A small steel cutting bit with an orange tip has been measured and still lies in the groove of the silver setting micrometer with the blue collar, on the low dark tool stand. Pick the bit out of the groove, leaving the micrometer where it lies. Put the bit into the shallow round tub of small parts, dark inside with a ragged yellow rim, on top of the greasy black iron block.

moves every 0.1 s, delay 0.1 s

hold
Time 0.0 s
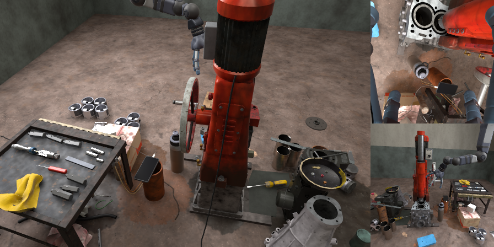C540 R530654534534588467439494421150t500414647i586500647m500586647r414500647e448588577

Ri503500499r497500499
Ri511500495r489500495
Ri517500491r483500491
Ri520500489r480500489
hold
Ri513500491r487500491
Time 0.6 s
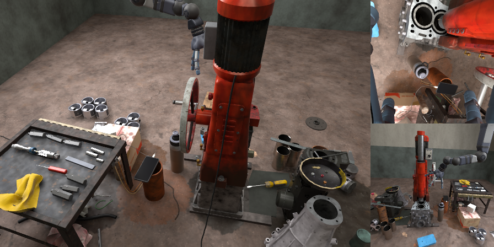C540 R530654534534588467439494421150t500414647i606500636m500586647r394500636e448588577

Ri507500494r493500494
hold
Ri504500496r496500496
R494499498499500501500t500504500m500496500
R484498495499500502500t500507500m500493500
R470497491498499504500t500510500m500490500
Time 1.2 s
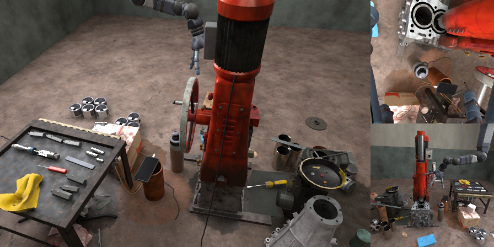C540 R528654533533588466439493421150t500416647i611500633m500584647r389500633e447588577

R458495487497499506500t500511500m500490500
R453494484496499507500t500509500m500489500
R453494482496499508500t500507500m500489500
R453494481497499508500t500505500m500489500
R454494480497499507500t500505500m500489500
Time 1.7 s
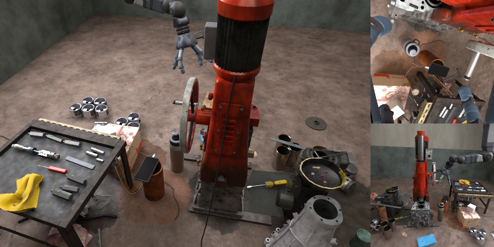C540 R505651525523590462442481421121t500430647i611500633m500567647r389500633e435586583

R453495479498499508500t500506500m500489500
R454494478498498508500t500507500m500489500
R456494476498498508500t500508500m500489500
R455494475499499508500t500508500m500489500
R456494473499499507500t500508500m500488497
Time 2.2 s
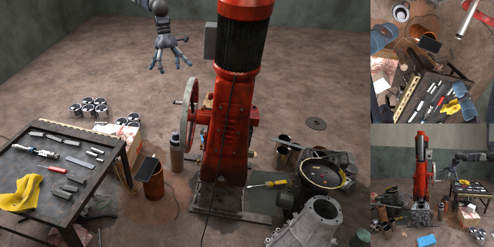C540 R480648514512591460449471419096t500440647i611500633m500552647r389500633e438585594

R456494473499499507500t500508500m500488493
R455494472500499508500t500507499m500488489
R456494471501499508500t500508499m500489488
R457494469501499507500t500509498m500490492
R458494469501499507500t500511494m500490496
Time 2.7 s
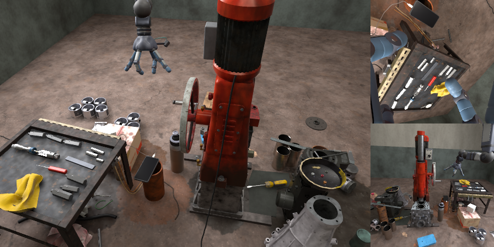C540 R456644499501592461455465418066t500452646i611500633m500533635r389500633e450587589

R458494468502498507500t500511491m500489499
R459494467502498507500t500511488m500489499
R460494466502499506500t500510491m500494499
R461494466503499506500t500510495m500494500
R461494465503498506500t500508499m500496500
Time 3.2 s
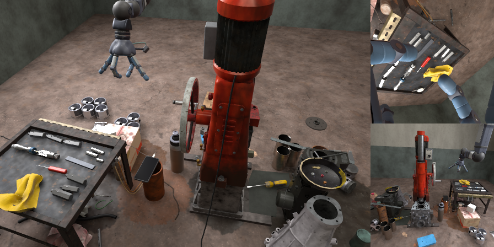C540 R435640481492593464463464415036t500469633i611500633m500521632r389500633e450587566

R463495464503498506500t500506500m500496500
R464496463504498506500t500505500
R465495462504498506500t500505500
R466494461504498505500t500505500
R467494461504498505500t500505500
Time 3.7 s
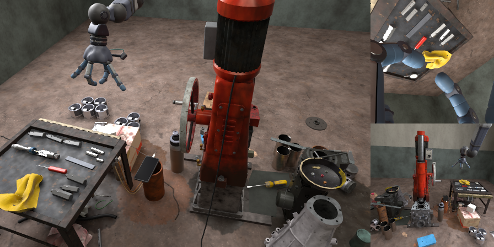C540 R415637462484594470470466411022t500479633i611500633m500517632r389500633e445579539

R472494465503499504500t500501499m500498499
R479496473502499502500t500503498i502500498m500494497r498500498
R488499486502499501500t500500499i504500496m500499500r496500496
R495499495t500503499i503500497m500497499r497500497
Rt500501501m500503502
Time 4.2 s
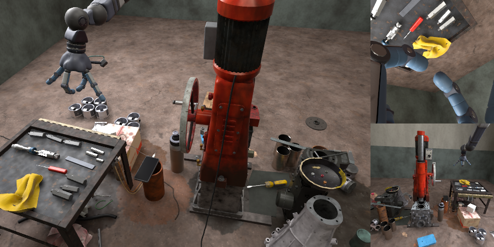C540 R403635448480594474474469408015t500482631i610500633m500513631r390500633e439570525

Rm500503501
Ri507500494r493500494
B500496500
Ri504500496r496500496 B500487500
B500474500
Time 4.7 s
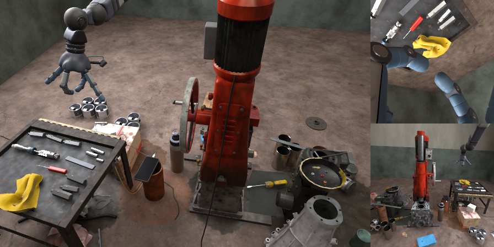C540 R402635448480594474474469409017t500483632i614500629m500516632r386500629e437570525

Ri500500499r500500499 B500460500
Ri504500497r496500497 B500450501
Ri504500496r496500496 B500443501
B500438500
Ri501500499r499500499 B500437500
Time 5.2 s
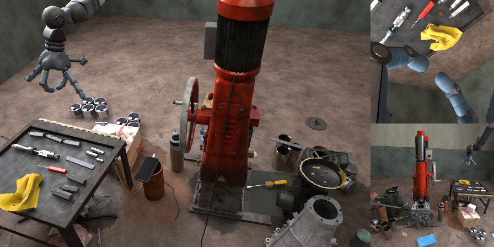C540 R378635452480594474474469408017t500483632i614500630m500516632r386500630e410570530

R499500500 B500439500
B500444501
B499451501
B499461500
B500473500
